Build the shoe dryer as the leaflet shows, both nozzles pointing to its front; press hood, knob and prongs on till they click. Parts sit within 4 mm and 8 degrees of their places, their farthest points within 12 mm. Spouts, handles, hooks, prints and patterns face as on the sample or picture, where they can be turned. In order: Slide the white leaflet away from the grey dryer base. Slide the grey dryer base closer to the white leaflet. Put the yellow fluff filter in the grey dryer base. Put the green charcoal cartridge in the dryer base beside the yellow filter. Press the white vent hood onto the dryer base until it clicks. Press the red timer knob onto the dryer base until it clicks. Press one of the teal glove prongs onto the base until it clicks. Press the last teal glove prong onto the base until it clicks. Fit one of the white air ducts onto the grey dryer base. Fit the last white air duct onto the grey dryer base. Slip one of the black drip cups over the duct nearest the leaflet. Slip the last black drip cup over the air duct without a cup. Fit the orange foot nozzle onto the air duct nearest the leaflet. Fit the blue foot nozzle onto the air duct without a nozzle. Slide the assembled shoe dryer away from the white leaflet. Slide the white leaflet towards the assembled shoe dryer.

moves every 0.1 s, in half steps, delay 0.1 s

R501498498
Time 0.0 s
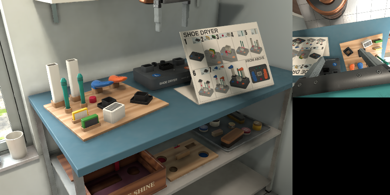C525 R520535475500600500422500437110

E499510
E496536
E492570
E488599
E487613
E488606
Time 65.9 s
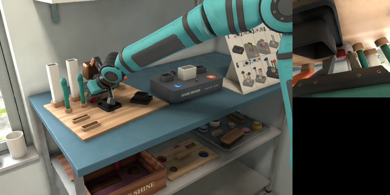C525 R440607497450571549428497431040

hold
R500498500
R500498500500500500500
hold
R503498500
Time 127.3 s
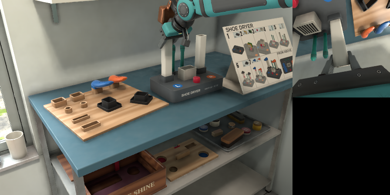C525 R517561521465570562413501450039

R499520502
R500512500
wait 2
R500504500
R501500498500500500516
R501498498
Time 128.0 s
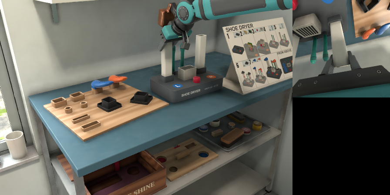C525 R517563521465571562414501450039

hold
hold
hold
hold
R501496498
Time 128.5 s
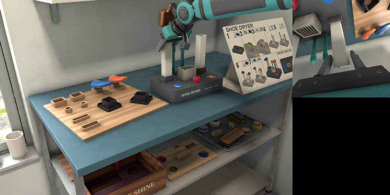C525 R517563521465571562413501450055

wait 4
R508484486
R515470474
R526448455
R531436439500502500500
R516448424503512502500
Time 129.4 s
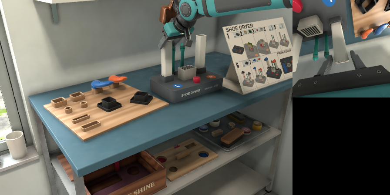C525 R520558516465571562413501450055

R496472415505524503500
R469510416509536505500
R449540421511542506500
R435560430513546506500
R429570435515548506516
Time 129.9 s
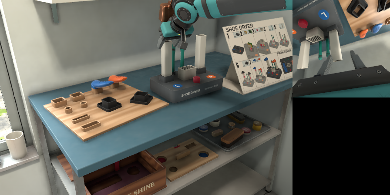C525 R515559501477567571405501469055

R428574438515548505500
R426580442515548504500
R428580441516548503500
R426584444514548502500
R427588445514548499500
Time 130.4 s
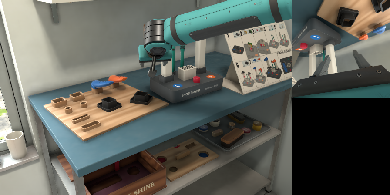C525 R502573491498560580400500497071

R430590448514548498500
R435590456514548497500
R443588465514544498500
R458580482510536498500
R473568499508528498500
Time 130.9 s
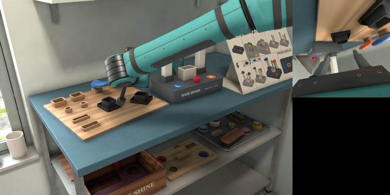C525 R488591482525552582404500529071

R488550510
R499532515502510499500
R505516513
hold
hold
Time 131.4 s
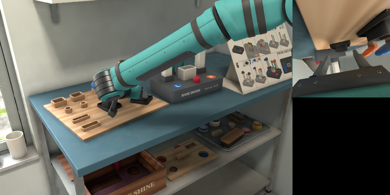C525 R487599484532550581407500537071

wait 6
R503496501
hold
hold
R508506516
R515518533
R521526548
